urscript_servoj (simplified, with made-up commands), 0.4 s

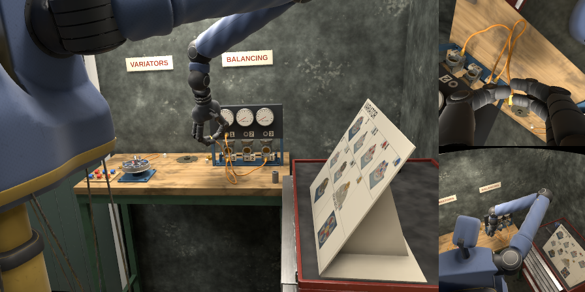R joints 102 37 -122 122 -59 -24 26, 696 -149 152, 33 5 -94, -77 59 -24, 0, tips 0 -13 158, 15 5 160, -15 11 160. Torso joints 865. Base. Camera -548 -873 579, 83 47 -30, 47 -88 -7
servoj([1.7717, 0.6397, -2.1217, 2.1328, -1.0219, -0.4123, 0.4617])
rq_move(255)
set_thumb([0.000, -0.013, 0.158])
set_index([0.015, 0.005, 0.160])
set_middle([-0.015, 0.011, 0.160])
set_torso([0.865])
set_base([0.000, 0.000, 0.0000])

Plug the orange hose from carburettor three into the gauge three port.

servoj([1.8298, 0.7588, -2.1128, 2.1021, -1.0573, -0.3491, 0.6100])
set_thumb([0.000, 0.005, 0.147])
set_index([0.015, -0.010, 0.151])
set_middle([-0.015, -0.005, 0.151])
set_base([0.000, 0.000, 0.0003])
